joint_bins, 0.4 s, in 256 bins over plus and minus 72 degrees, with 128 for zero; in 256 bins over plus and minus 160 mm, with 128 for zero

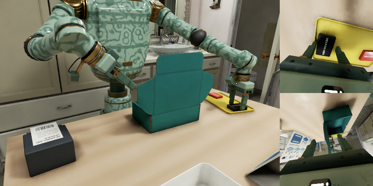R joints 50 38 -33 78 124 -102 -33, 537 -204 209, 5 71 -70, -100 6 -1, 70. L joints 62 26 -58 36 86 -90 104, 579 362 28, 0 1 -100, -95 30 1, 63. Torso joints 387. Base. Camera 1047 -460 372, -81 49 -33, 51 86 0

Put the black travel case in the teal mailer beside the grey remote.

128 128 128 128 128 128 128 163 128 127 128 127 128 129 127 147 128 128 128 128
